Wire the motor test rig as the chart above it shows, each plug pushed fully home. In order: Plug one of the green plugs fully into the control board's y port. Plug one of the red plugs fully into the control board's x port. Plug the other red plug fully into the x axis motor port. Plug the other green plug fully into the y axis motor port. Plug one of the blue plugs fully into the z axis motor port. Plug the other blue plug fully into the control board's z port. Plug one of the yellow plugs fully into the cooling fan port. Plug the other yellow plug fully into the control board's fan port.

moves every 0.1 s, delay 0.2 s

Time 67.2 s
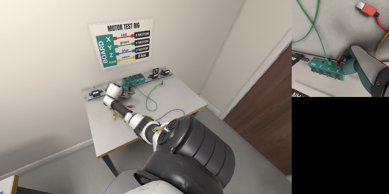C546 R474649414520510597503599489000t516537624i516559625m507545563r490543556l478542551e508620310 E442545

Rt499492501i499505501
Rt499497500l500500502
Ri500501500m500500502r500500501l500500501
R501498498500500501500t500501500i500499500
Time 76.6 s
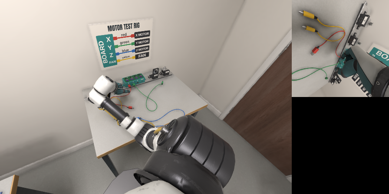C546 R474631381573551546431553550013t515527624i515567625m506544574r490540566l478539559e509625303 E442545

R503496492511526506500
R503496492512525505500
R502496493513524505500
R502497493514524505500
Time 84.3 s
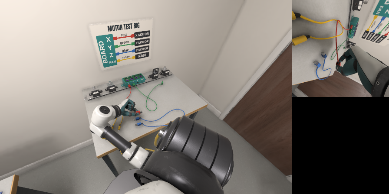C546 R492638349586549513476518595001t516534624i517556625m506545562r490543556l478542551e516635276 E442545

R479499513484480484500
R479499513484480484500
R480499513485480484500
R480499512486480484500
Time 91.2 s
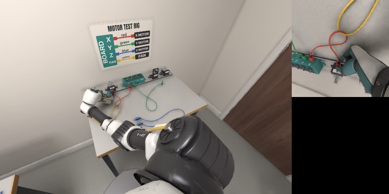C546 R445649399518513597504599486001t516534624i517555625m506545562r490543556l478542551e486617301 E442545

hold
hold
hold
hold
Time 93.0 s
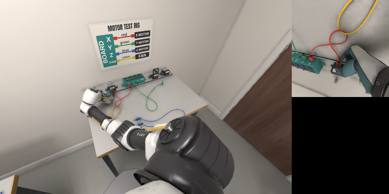C546 R446649398518513597504599486009t516530624i516564625m507544565r490542558l478541553e486616301 E442545

R507498491496501518500m500500503r500499503l500500503
R506498491495501518500m500500502r500500502
R505497494495500518500m500500502r500500502
R503497496495500518500l501500501
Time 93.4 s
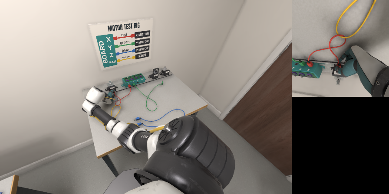C546 R448649396516521596486597481010t515529624i515564625m507543570r490540564l478540557e492620300 E442545

R502497498496501518500m500500502r500500502l501500501
R501496499496501518500m499500502
R501497500496501518500l500500501
R501497499495501517500
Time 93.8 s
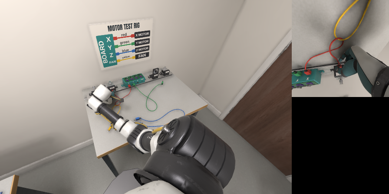C546 R449649395511531594463589475010t515529624i515564625m507543573r490540566l479540559e501623301 E442545

R501497499497500512500
hold
hold
hold
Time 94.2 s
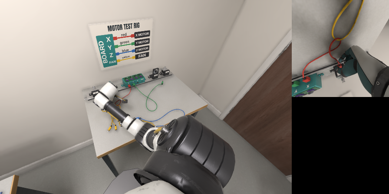C546 R448649395504538592446579470009t515529624i515564625m506543574r490540566l478539559e509624303 E442545

R500498499
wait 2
R499497498
R498496498t500504500i501496500
hold
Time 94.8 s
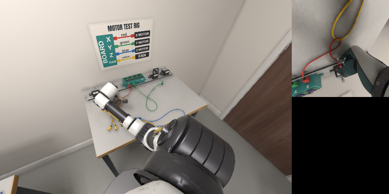C546 R448649395504538592446579470009t515529624i515564625m506543574r490540566l478539559e510624304 E442545

Rt500504500i500495500
Rt500503500i500495500
Rt500503500i500495500
Rt500503500i501495500
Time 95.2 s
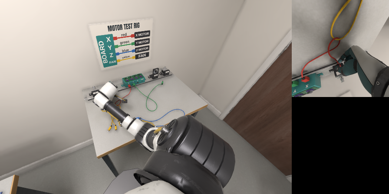C546 R448649395504538592446579470003t515533624i516560625m506543574r490540566l478539559e510624304 E442545

Rt500504500i501495500
Rt500499500i501495500
Rt500503499i500496498
Rt501512496i502487495m501500498r500500498l501500498
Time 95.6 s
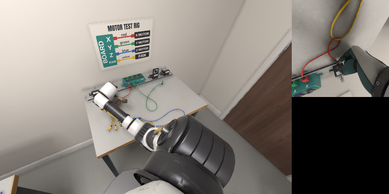C546 R448649395504538592446579470000t515536625i517555626m506543574r490540566l478539559e509624304 E442545

Rt501520493i503482492m501500497r500500497
Rt502522492i504480491l501500497
R500498499t501514496i502487495m500500497r500500497
R499498501t501511497i502490497m500500497r500500497l500500498
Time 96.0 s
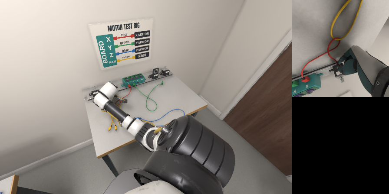C546 R448649395504538592446579470000t515537624i517553625m507543572r490540564l479540558e509624304 E442545

R498498502m500500497r500500497l500500498
R498498503t501514496i502487495m500500497r500500497l500500498
R497498505t501517494i502484493m500500497r500500497l500501498
R497498506t501519493i503482492m500500497l500501498
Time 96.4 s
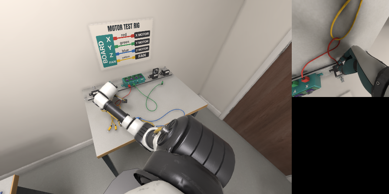C546 R447649395504538592446579470000t516536625i517553626m507543568r490540561l479540555e509624304 E442545

R496497506t502521492i504480491m500500497r500501498l500501498
Rt502523491i504478490m500501498r500501498l500501498
Rt502524490m500501498
R497497506i504478489m500501499r499501499l500501499
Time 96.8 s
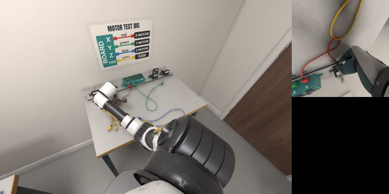C546 R447649396505539592446579470000t516537625i516552625m507543565r490540558l479541553e508624305 E442545

Rm500501499
hold
R496496506r500502499
R495496509
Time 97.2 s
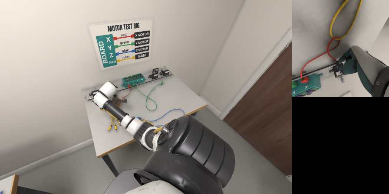C546 R447649396505539592446579470000t517537624i517552625m507545563r490541557l478542551e508624305 E442545

R494495510
hold
hold
R496497508
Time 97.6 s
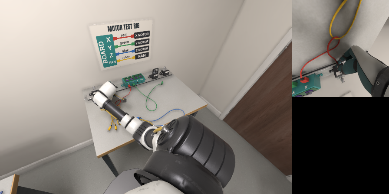C546 R446649397505539592446579469000t517537624i518552625m507545563r490543556l478542551e507623306 E442545

hold
hold
R496497507
R496497508
hold
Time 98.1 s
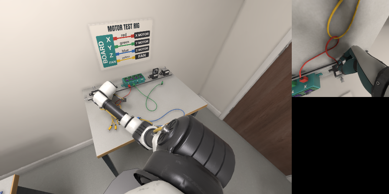C546 R446649397505539592446579470000t517537624i517552625m507545563r490543556l478542551e506623306 E442545

hold
R499497503
R501498499
R501498498t500516494i502486494m500499503r500499502l500499501
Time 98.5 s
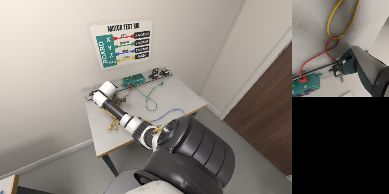C546 R446649398505539592446579470000t517537624i518552625m507545563r490543556l478542551e506623306 E442545

Rt499502498i499501498m500498507r500499504l501499503
Rt498492500i498512500m500499507r500497507l501498507
Rt498490500i497513500m500500506r500498508l501498506
Rt499490501i498513501m500500502r500499505
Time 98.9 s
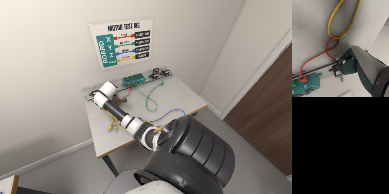C546 R447649396504538592446579470000t517537624i518554625m507544566r490542558l478541552e508624304 E442545

Rt500495500i499505500m500500502r500500502l500499502
R501498499t500499500i500501500m500500502r500500501l500500502
R501498497t500501500i500499500
R500494489i500499500m499500502
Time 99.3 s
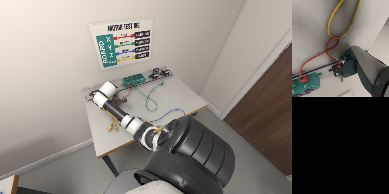C546 R447649396504538592446579470013t515527624i515567625m507544571r490540565l479539558e508623304 E442545

R499489479
R496479470499500503500
R493471463497500505500m500500501
R491464459496500507500
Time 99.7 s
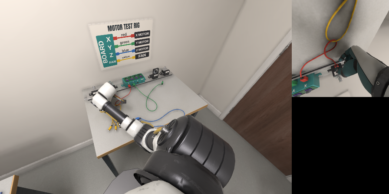C546 R447646391504538592446579470012t515528624i515566625m506543574r490540566l479539560e509625302 E442545

R491463460496501508500
R494475473497501505500
hold
R500497498
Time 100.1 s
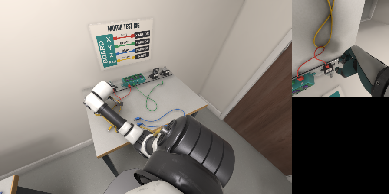C546 R443634376500543590439571466012t515528624i515566625m506543574r490540566l479539560e508628297 E442545

R500498500500500500500
R500498499
hold
hold
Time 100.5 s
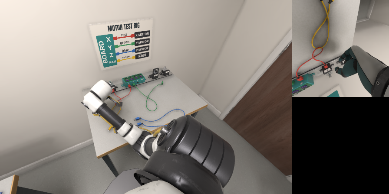C546 R443633375500544590438571466012t515528624i515566625m506543574r490540566l479539560e507628296 E442545

hold
B500499499
B500494491
B499484475
B498473458
B496463444
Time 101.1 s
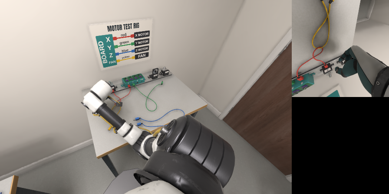C546 R443633375500544590438571466012t515528624i515566625m506543574r490540566l479539560e508628296 E442545

B495457435
B495456432
B496458435
B496464445
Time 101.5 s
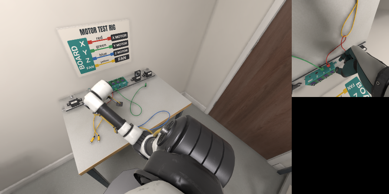C546 R444633375500544590438571466012t515528624i515566625m506543574r490540566l479539560e508628296 E442545

B497473458
B498484474
hold
hold
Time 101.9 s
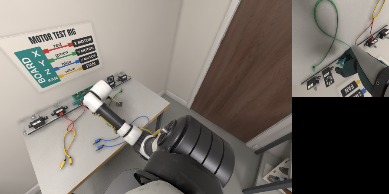C546 R443633374500544590438571465012t515528624i515566625m506543574r490540566l479539560e506628294 E442545

hold
hold
hold
hold
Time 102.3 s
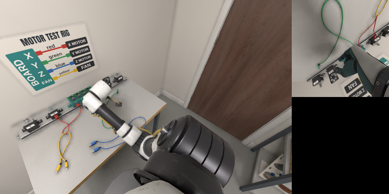C546 R443633375500544590438571466012t515528624i515566625m506543574r490540566l479539560e507628295 E442545

hold
hold
hold
hold
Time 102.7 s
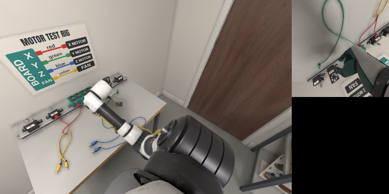C546 R443633375500544590438571466012t515528624i515566625m506543574r490540566l479539560e507628295 E442545

hold
E506500
E527500
E558500
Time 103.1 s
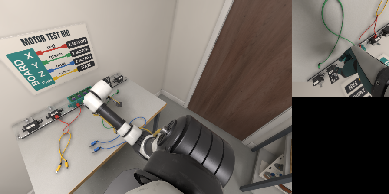C546 R443633375500544590438571466012t515528624i515566625m506543574r490540566l479539560e507628296 E442545

E586500
E598500
E588500
E558500
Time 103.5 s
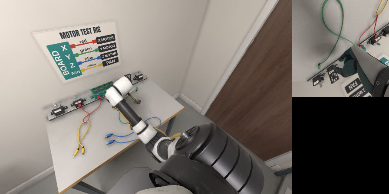C546 R481633385522544587432571481012t515528624i515566625m506543574r490540566l479539560e524628293 E456545

hold
hold
hold
hold
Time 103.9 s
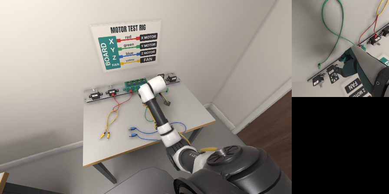C547 R522633386543544579429571499012t515528624i515566625m506543574r490540566l479539560e541628286 E470545

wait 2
R505497504502503505500t500499500i500501500
R511495511503507510500
R518493518504510516500
R521492522504512519500
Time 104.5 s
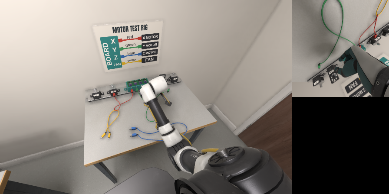C547 R523633386543544579429570500012t515528624i515566625m506543574r490540566l479539560e542627286 E471545

R523492522504513521500i500499500
R522491522504513522500
R521491522503512522500
R521492521503512522500
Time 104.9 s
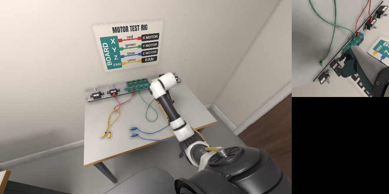C547 R531631395544551574415550516014t515527624i515567625m506543574r490540566l479539560e556623291 E471545

R520493519503512522500
R519496518502512522500
R517501517501511520500
R515508515501508517500
